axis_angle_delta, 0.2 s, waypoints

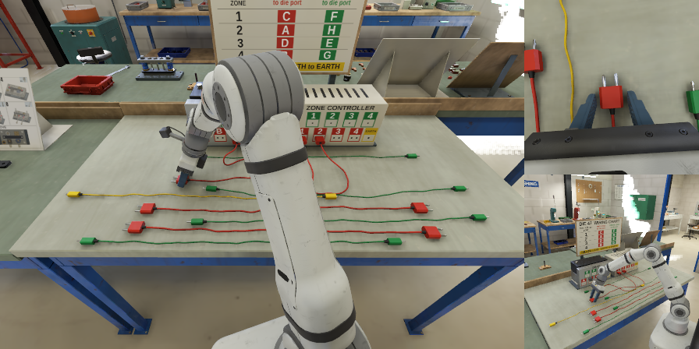R 616 198 16, 13 40 -91, 94 -34 -1, 46. Base. Camera 3 125 550, 70 -22 -68, -30 -95 0

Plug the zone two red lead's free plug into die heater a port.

position: 0.0 0.0 0.0; rotation: -0.01 0.05 -1.00 0.5; gripper: 0.6
base: 0.0 0.0 0.0
